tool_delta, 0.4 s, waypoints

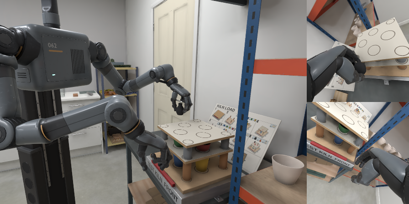R -1 324 521, 0 100 0, 97 0 25, 38, tips 17 20 124, 26 74 124, 6 74 125, -13 41 67. L 140 230 887, 0 100 -1, -82 1 58, 35, tips 16 -19 123, 26 -72 125, 6 -70 125, -14 -43 56. Base. Camera 498, 0 21 98, 100 0 0

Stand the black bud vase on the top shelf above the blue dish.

R500500500500500500501t500500500i500500500m500500500r500500500 L564449488500500500485t501490498i500505499m500504499r500500500 B500500500
